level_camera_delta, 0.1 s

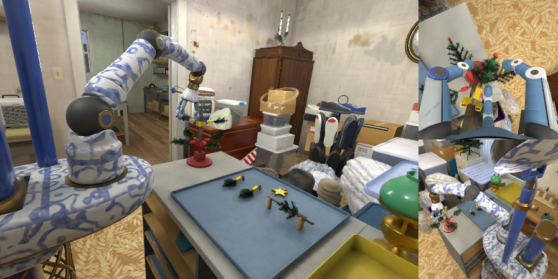R -125 207 1063, -28 96 1, 27 7 96, 61, tips 0 -38 147, 32 18 147, -35 20 146. Base. Camera 456, 1 29 96, 100 -5 0

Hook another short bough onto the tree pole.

R500500500500500500506t500497500i502502500m498502500 B500500500
